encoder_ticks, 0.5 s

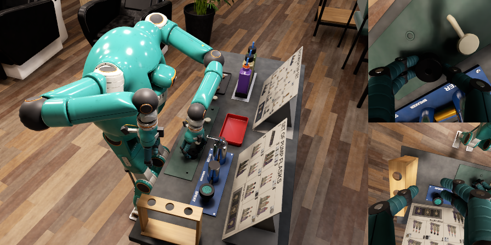R joints 99 121 -78 126 -67 94 102, 269 -434 1092, 0 0 -100, -26 97 0, 36, tips 0 -27 145, 12 26 147, -12 26 147. L joints 89 6 -83 82 -100 79 142, 333 -150 830, -3 -3 -100, 67 74 -4, 35, tips 0 26 145, 12 -25 147, -12 -26 146. Torso joints 482. Base. Camera 572 -1028 1866, -22 69 -69, 95 31 0
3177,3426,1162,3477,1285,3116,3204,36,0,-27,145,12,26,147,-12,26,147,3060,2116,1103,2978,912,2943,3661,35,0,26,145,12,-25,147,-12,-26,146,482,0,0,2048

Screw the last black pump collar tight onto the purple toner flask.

3177,3426,1162,3478,1285,3116,3204,36,0,-27,145,12,26,146,-12,26,147,3076,2126,1119,2995,926,2959,3667,20,0,13,141,12,-15,144,-12,-15,144,482,0,0,2048
